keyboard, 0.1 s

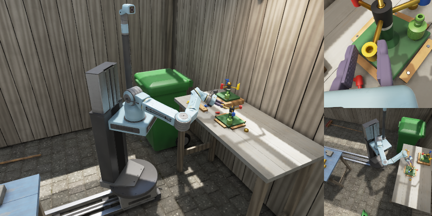R 429 721 1367, 89 32 -33, -35 0 -94, 31. Base. Camera 832, 0 48 88, 100 0 0

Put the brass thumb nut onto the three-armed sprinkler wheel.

> a4 r3 w1
